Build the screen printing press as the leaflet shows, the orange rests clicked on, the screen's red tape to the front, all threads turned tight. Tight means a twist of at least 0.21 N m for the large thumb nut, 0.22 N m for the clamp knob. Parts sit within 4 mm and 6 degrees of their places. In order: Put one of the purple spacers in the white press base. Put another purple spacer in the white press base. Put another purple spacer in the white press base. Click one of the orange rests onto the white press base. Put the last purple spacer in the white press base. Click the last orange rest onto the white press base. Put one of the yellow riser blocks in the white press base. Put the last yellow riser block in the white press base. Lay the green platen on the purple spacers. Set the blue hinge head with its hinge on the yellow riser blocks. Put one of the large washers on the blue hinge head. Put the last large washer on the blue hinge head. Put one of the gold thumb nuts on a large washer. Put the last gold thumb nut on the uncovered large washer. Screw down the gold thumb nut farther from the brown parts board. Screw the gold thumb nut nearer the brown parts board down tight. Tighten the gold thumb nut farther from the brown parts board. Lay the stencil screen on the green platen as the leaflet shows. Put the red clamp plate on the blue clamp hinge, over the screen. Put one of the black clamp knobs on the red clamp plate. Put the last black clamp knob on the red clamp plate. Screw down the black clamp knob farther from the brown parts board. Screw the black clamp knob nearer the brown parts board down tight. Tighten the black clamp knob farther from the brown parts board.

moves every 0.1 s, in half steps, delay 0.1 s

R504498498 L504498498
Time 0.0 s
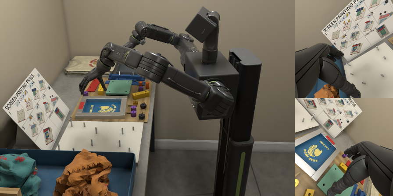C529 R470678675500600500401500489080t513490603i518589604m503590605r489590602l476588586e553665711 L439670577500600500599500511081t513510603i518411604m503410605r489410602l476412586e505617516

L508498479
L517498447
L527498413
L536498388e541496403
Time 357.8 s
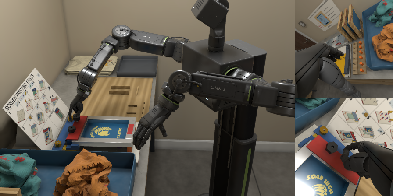C529 R423700575526597498404526507000t527566580i524592602m505534554r492531549l481532546e470629639 L501651458500600500589500545081t513510603i518411604m503410605r489410602l476412586e596614452

R503492502
hold
hold
hold
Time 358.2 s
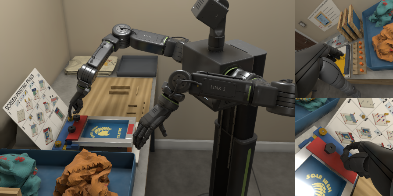C529 R423699575526596499404526507000t527566580i524592602m505534554r492531549l481532546e470629639 L501651458500600500589500545081t513510603i518411604m503410605r489410602l476412586e596614452

R507502530
R511502561
R516504593e531502579
R519508607499500502500
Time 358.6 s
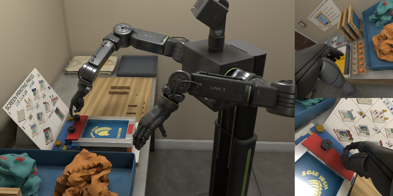C529 R424699583526597498404526507000t527566580i524592602m505534554r492531549l481532546e472629647 L501651458500600500589500545081t513510603i518411604m503410605r489410602l476412586e596614452

R520518596
R516530572
R508536540
R504538517e500530507
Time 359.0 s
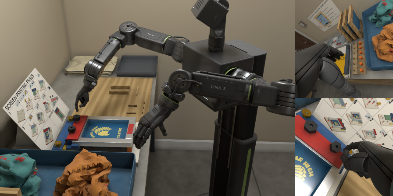C529 R427703596525597498404525507000t527566580i524592602m505534554r492531549l481532546e477631657 L501651459500600500589500545081t513510603i518411604m503410605r489410602l476412586e596614452

R502534504e495522497
R503526499e494516494
R503516499e496508495
R503506499
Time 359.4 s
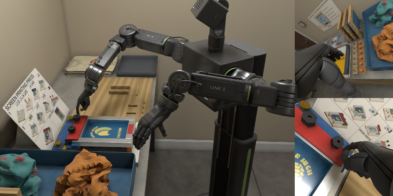C529 R427709597526597498404526507000t527566580i524592602m505534554r492531549l481532546e477635658 L501651458500600500589500545081t513510603i518411604m503410605r489410602l476412586e596614452

hold
hold
R519498481500502500500
R532498461
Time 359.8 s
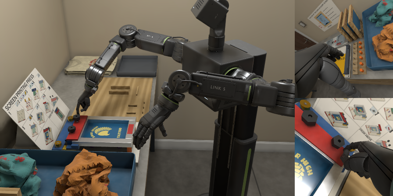C529 R427709597526597498404526507000t527566580i524592602m505534554r492531549l481532546e477635657 L501651459500600500589500545081t513510603i518411604m503410605r489410602l476412586e596614452

R529498443
R514498438
R485500441498498499500i502501500
R462502455i503504499
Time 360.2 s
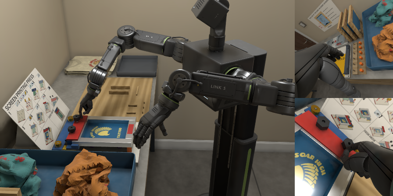C529 R430709587525597498404525508000t527566580i521588603m505534554r492531549l481532546e473635651 L501651459500600500589500545081t513510603i518411604m503410605r489410602l476412586e596614452

R450502485i504506498
R449502517i503505498e494500487
R468500546i502503499e506496513
R492498561i499500500e515500533
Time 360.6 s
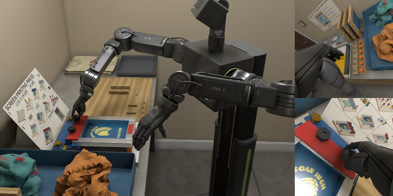C529 R423710586526596498404526507000t527566580i526593602m505534554r492531549l481532546e472636647 L501652458500600500589500545081t513510603i518411604m503410605r489410602l476412586e596614452

R519496555
R541500543i497497502
R552500514i497496502
R555500485i498493503
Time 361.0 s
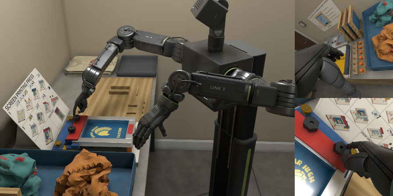C529 R426709595526597497404526507000t527566580i524599599m505534554r492531549l481532546e476636656 L501651459500600500589500545081t513510603i518411604m503410605r489410602l476412586e596614452

R539498458i500494503
R517498440i501493503
R487500439i504494502
R463500453i505497501e474494443
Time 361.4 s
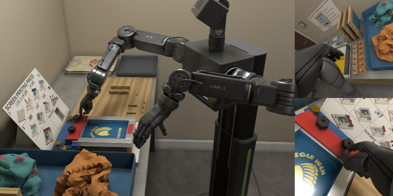C529 R430709587526597498404526508000t527566580i521586604m505534554r492531549l481532546e473635651 L501651459500600500589500545081t513510603i518411604m503410605r489410602l476412586e596614452

R451502483i503503499
R450500515i503505498
R469500544i501505498
R492498561i500506498
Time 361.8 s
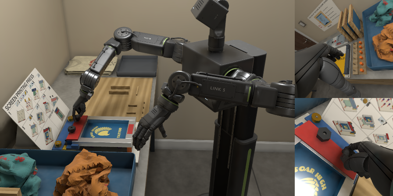C529 R423710585526596498404526507000t527566580i526587604m505534554r492531549l481532546e472635647 L501652458500600500589500545081t513510603i518411604m503410605r489410602l476412586e596614452

R519500560i499504499
R542500546
R554500515i496495502
R556500486i496494503
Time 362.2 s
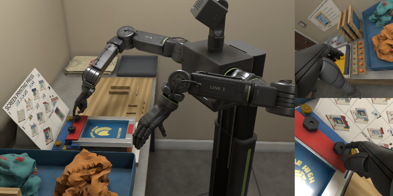C529 R426710595525597497404526507000t527566580i525599599m505534554r492531549l481532546e476636656 L501651459500600500590500545081t513510603i518411604m503410605r489410602l476412586e596614452

R540500456i498493503
R517500440i500494502e477492454
R488500440i504494502
R463500453i506499500
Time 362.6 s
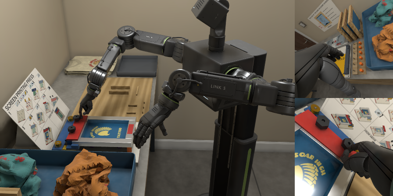C529 R430709587525597498404526508000t527566580i519586604m505534554r492531549l481532546e473635651 L501651459500600500590500545081t513510603i518411604m503410605r489410602l476412586e596614452

R450502485i505501499
R450502515i503502499
R469500544i502503499
R492498561i500505499
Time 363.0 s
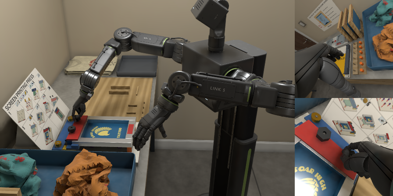C529 R422710586526596498404526507000t527566580i526585603m505534554r492531549l481532546e472636647 L501652458500600500589500545081t513510603i518411604m503410605r489410602l476412586e596614452

R522498566i499505499
R540500561i497501500e528498553
R538500541i497498501
Ri496495503
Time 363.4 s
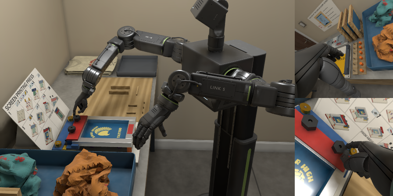C529 R426710597526597497404526507000t527566580i527595600m505534554r492531549l481532546e477636657 L501651459500600500590500545081t513510603i518411604m503410605r489410602l476412586e596614452

hold
hold
Ri500499500
R503498502
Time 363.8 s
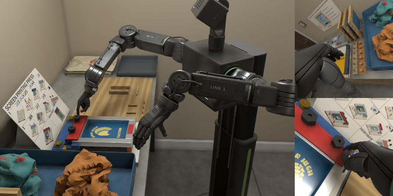C529 R427710597526597498404526507000t527566580i524593602m505534554r492531549l481532546e477636657 L501652458500600500589500545081t513510603i518411604m503410605r489410602l476412586e596614452

R514496492
R529496473
R533496455
R523498441
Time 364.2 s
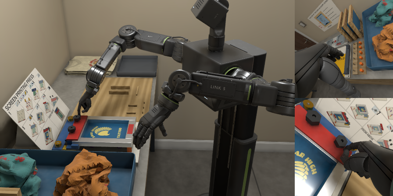C529 R430710594526597498404526507000t527566580i523592602m505534554r492531549l481532546e476636656 L501651459500600500589500545081t513510603i518411604m503410605r489410602l476412586e596614452

R501498439
R478500446
R458502466
R448502496i503505498
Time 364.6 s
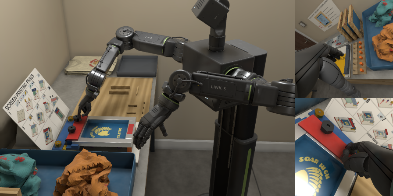C529 R428710584526597498404526507000t527566580i524590603m505534554r492531549l481532546e472636648 L501651458500600500589500545081t513510603i518411604m503410605r489410602l476412586e596614452

R457500527e497498493
R475498550i500501500
R500496559
R524498556i498498501
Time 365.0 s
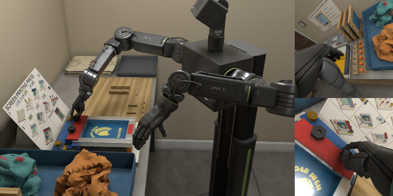C529 R422710589526596498404526507000t527566580i528595601m505534554r492531549l481532546e472635648 L501651458500600500589500545081t513510603i518411604m503410605r489410602l476412586e596614452

R543498537i497495502
R555498511i496494503
R551498483i498493503
R538498455i500493503
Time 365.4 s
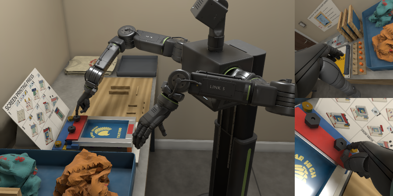C529 R428710595526597497404526508000t527566580i522597600m505534554r492531549l481532546e476636656 L501651459500600500590500545081t513510603i518411604m503410605r489410602l476412586e596614452

R513498442i501493502
R488500440i502496501
R466500457
R451500483i503502500e483498460
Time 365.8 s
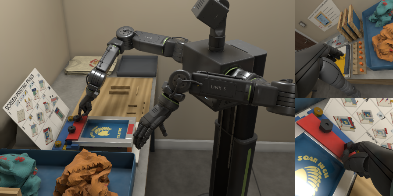C529 R429710586526597498404526508000t527566580i521586604m505534554r492531549l481532546e473636651 L501651458500600500589500545081t513510603i518411604m503410605r489410602l476412586e596614452

R453500515i503503499
R465500544i503506498
R479496555i501507498
R488492556
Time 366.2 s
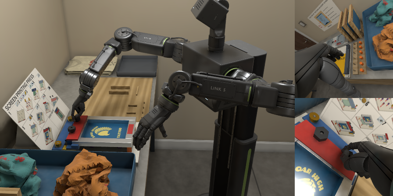C529 R421710589526597498404526507000t527566580i529592602m505534554r492531549l481532546e473636649 L501652458500600500589500545081t513510603i518411604m503410605r489410602l476412586e596614452

R495480544i496501500
R501464529i498499500
R501450513i498500500
R501446506
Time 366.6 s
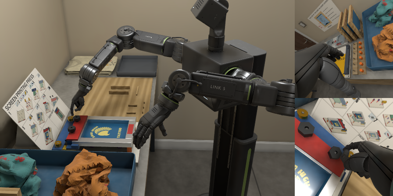C529 R421705595526597497404526507000t527566580i525593601m505534554r492531549l481532546e475635654 L501651459500600500590500545081t513510603i518411604m503410605r489410602l476412586e596614452

R502454501i499499500
R502470501
R503486502
hold
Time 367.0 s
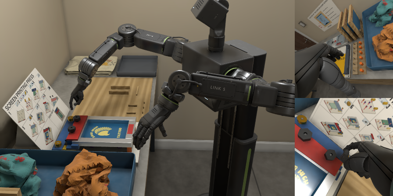C529 R420699595526597498404526507000t527566580i524592602m505534554r492531549l481532546e476633655 L501651458500600500589500545081t513510603i518411604m503410605r489410602l476412586e596614452

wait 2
Rt500498502i500500501
Rt499487513i499500501m500499510r500500501
Rt495463525i497498502m500509534l500500501
Rt490441523i496497502m500535548r500501504l501500501
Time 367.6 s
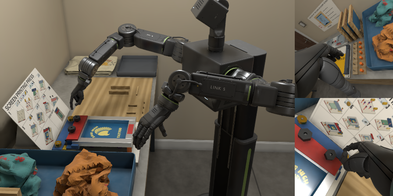C529 R421699595526597498404526507000t526552593i523592603m504532568r492531550l481532546e476633655 L501651458500600500589500545081t513510603i518411604m503410605r489410602l476412586e596614452

Rt487439511m501554538l501500501
Rt490458500m501542517l501501503
Rt494479496m500526502
Rt498492498r500501501
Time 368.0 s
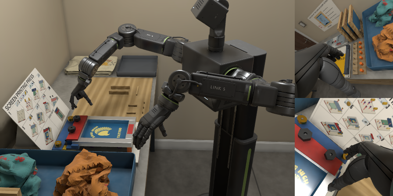C529 R421699595526597498404526507080t513492604i520589604m505584606r492532553l482532549e476633655 L501651458500600500589500545081t513510603i518411604m503410605r489410602l476412586e596614452

hold
Rr500501501
R499500497499486502500t500504501i500492501m500496500r500501502e499496497
R495504492497460505500
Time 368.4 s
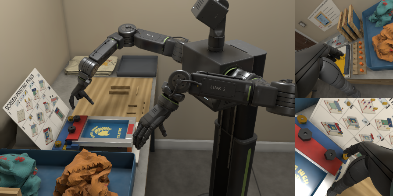C529 R421699595526597498404526505080t513491604i520587605m505588606r492534555l482533550e476633655 L501651458500600500589500545081t513510603i518411604m503410605r489410602l476412586e596614452

R493508488492434509500t500505501i500493501m500496500
R490512486490418512500t500506500i500495500m500496500
R488512485489408514500i500495500m500496500
R487512487488404516500t500504500i500496500m500496500e501518506
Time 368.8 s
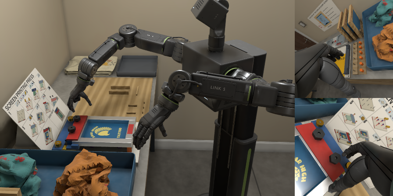C529 R419701593520598504410520462069t513498605i520578605m505583605r492534556l482533550e477635657 L501651458500600500589500545081t513510603i518411604m503410605r489410602l476412586e596614452

R487512487486402515500t500505500i500495500m500496500
R485512486486402515500t500505500i500495500m500496500
R486512484486404515500t500505500i500496500m500495500
R486512484486404515500t500505500i500495500m500495500
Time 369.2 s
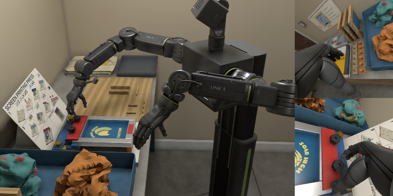C529 R416703590511599505440511421060t513503605i520573605m505578605r492534556l482533550e477638658 L501651459500600500589500545081t513510603i518411604m503410605r489410602l476412586e596614452

R490512486487412513500t500505500i500495500m500495500
R490510489490426512500t500505500i500495500m500495500
R495514492492446509500t500504500i500495500m500495500
R499524497t500504500i500495500m500495500
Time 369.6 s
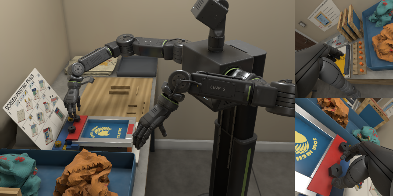C529 R413705588502600502484502401048t513509605i520567605m505572605r492534556l482533550e474645652 L501651459500600500589500545081t513510603i518411604m503410605r489410602l476412586e596614452

R503530499498488503500t500504500i500495500m500495500
R502530501t500504500i500495500m500495500e494508487
R502524501t500504500i500495500m500495500e496506491
R502516501t500504500i500495500m500495500
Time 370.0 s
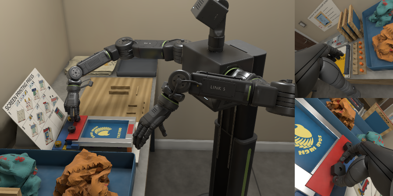C529 R413711588500600500493500400036t513514605i520560605m505565606r492534556l482533550e473648649 L501651459500600500589500545081t513510603i518411604m503410605r489410602l476412586e596614452

Rt500504500i500494500m500495500
Rt500499500i500499500m500494500
R502500501m500494500
Rm500494500
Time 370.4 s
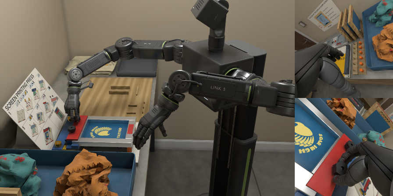C529 R413712587500600500493500400032t513514605i520558606m505558606r492534556l482533550e473649649 L501651458500600500589500545081t513510603i518411604m503410605r489410602l476412586e596614452

Rt500506499i500496499m500497499
Rt501518497i499490498m500493497r500500498l500501499
Rt502528492i498485495m500488494l500500498
Ri498486496r500500497l501500498
R502500501500506500500t501520495i498489497m499490496l501500498
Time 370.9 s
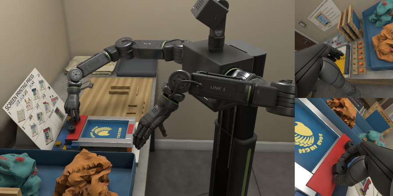C529 R413712587500600500493500400027t513517604i520556605m506557605r492534554l482533548e473649649 L501651458500600500589500545081t513510603i518411604m503410605r489410602l476412586e596614452

R502500501500542500500r500500498l501500498
R502500504500580500500r500500498l500500498
R502500504500590500500t501522494i498488496m500490496r500500498l500500498e515462536
R502500504497582501500t501524493i498486496m500488496r500500498l500500498
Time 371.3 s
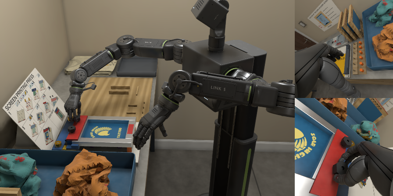C529 R413712587500600501459501409027t513517604i520557605m505557605r492534551l482533546e475645654 L501651458500600500589500545081t513510603i518411604m503410605r489410602l476412586e596614452

R502500504497570501500t502527491i498485495m500487494r500500498
R503500502497566501500t503528491m500486494r500500498l500501499
R503500502500564500500i498484495r500501498l500501499
R503500502500564500500
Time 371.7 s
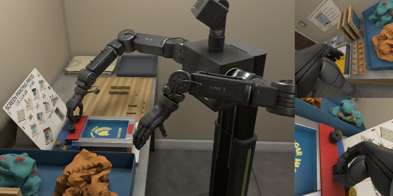C529 R413712587501600500426500433027t511518604i521556605m505558605r492534549l482534544e476640656 L501651458500600500589500545081t513510603i518411604m503410605r489410602l476412586e596614452

R503500502500564500500
R503500502500564500500e490496482
R503500502502564501500
R503498502502564501500t506527491r499501499l500501499
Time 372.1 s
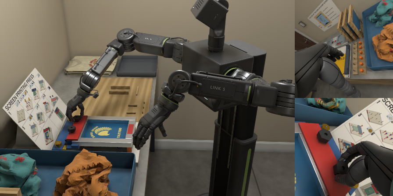C529 R413712588501600500406501465026t511518604i521556605m505558605r492535548l482534544e475639654 L501651458500600500589500545081t513510603i518411604m503410605r489410602l476412586e596614452

R503500502502566501500
R503500502500566500500
R503500502500566500500
R504500500500564500500e481500455
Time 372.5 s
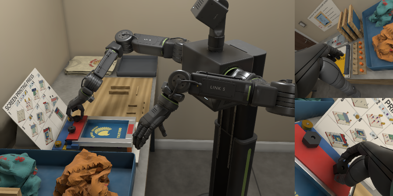C529 R413712588500600499400500503026t512518604i521556605m505558605r491535547l482535543e472640649 L501651458500600500589500545081t513510603i518411604m503410605r489410602l476412586e596614452

R504500500502564501500
R504500500503564499500
R504500500501564498500t506527491i496484494m499485494r500501500e482498443
R504500500501564498500e481490436
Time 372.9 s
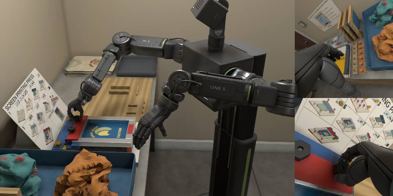C529 R413712588500600499407500536026t512518604i521556605m505558605r491535547l482535543e470640643 L501651459500600500589500545081t513510603i518411604m503410605r489410602l476412586e596614452

R506500499501564498500e482478427
R506500499501566498500e485478424
R506500499503564499500e488476421
R506498499503564499500e492474419
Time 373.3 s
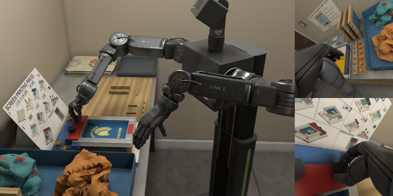C529 R413712588500600500430500572027t515518604i519557605m504557605r491536547l482535543e467636630 L501651459500600500589500545081t513510603i518411604m503410605r489410602l476412586e596614452

R506498499500558500500e496470421
R506498499500550500500e499476431
R504498498500532500500t502526491i498482494m500486495
hold
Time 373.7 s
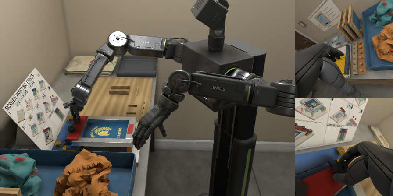C529 R413712588500600500455500589027t514518604i519557605m504557605r491536547l482535543e466632619 L501651458500600500589500545081t513510603i518411604m503410605r489410602l476412586e596614452

hold
hold
hold
R507498497501494498500t501514497i499491498m500492498
R508498495501488498500t501500500i500499500m500499500
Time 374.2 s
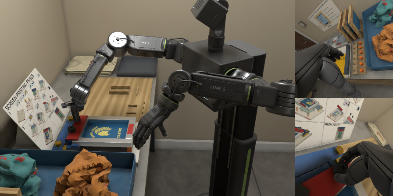C529 R413712588500600500456500590027t513518604i520558605m504558605r491536547l482535543e466631618 L501651459500600500589500545081t513510603i518411604m503410605r489410602l476412586e596614452

R508498495501484498500t500499500i500501500m500501500
R508498495500482500500t500498500i500501500m500501500
R507500497498480499500t499498500i499500500m500501500
R504500498498474499500t499497500i499500499m500501499
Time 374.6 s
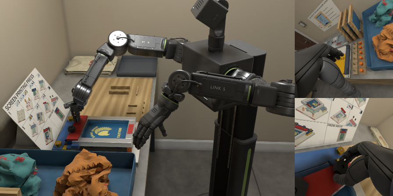C529 R413712588500600501448499586032t514516604i520562606m504561606r491536547l482535543e466631619 L501651459500600500589500545081t513510603i518411604m503410605r489410602l476412586e596614452

R503500499499446497500t499495500i499505499m500505499r500498502l500499503e505484534
R503500499499414497500t499497500i500505499m501506499r500499503e508492569
R504500500498390499500r500499506l500499505e512522607
R503500502498382499500i501501500r500499504e520554629
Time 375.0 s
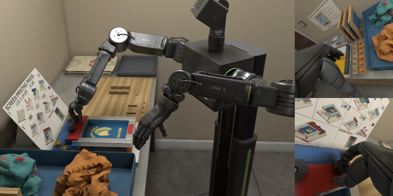C529 R414712587502600500416501555042t513512604i519567605m505567605r491535551l481534546e467630630 L501651458500600500589500545081t513510603i518411604m503410605r489410602l476412586e596614452

R502498504499380502500i501499500m500499500r500499504e530556628
R498496506498380503500l500500501
R500496504496380502500i500499500r500500502l501500501e533526585
R502498504497380501500
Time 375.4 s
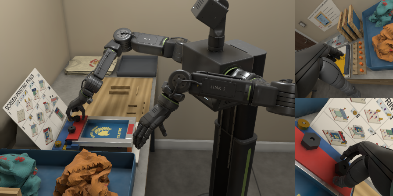C529 R414712587501600501400501495042t513512604i520566605m505567605r491534555l481533548e471636646 L501651459500600500589500545081t513510603i518411604m503410605r489410602l476412586e596614452

R502498504497388501500
R501496503497396501500l500500501
R497496501496400502500e504534512
R497496501496400502500l500499501
